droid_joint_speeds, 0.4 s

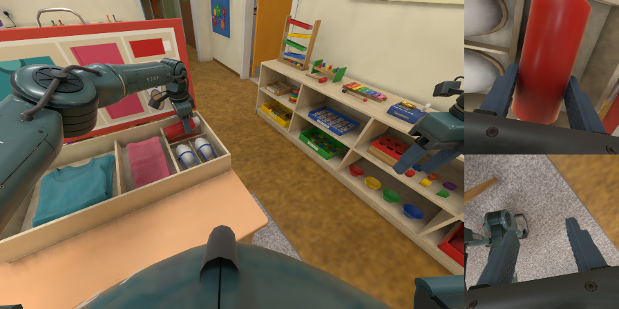R joints 98 90 -79 121 -80 106 -146, 321 -400 180, 1 1 -100, -3 -100 -1, 51. L joints 98 6 -124 35 -62 74 -40, 658 150 67, 10 4 -99, 89 44 10, 49. Torso joints 259. Base. Head -3 45. Camera 110 -4 449, 71 -4 -71, -5 -100 0

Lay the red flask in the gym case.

[0.00, 0.00, 0.00, 0.00, 0.00, 0.00, 0.00, 0.53, -0.04, 0.00, 0.00, -0.01, -0.01, -0.04, 0.00, 0.62, 0.000, 0.000, 0.000, 0.000, 0.00, 0.00]
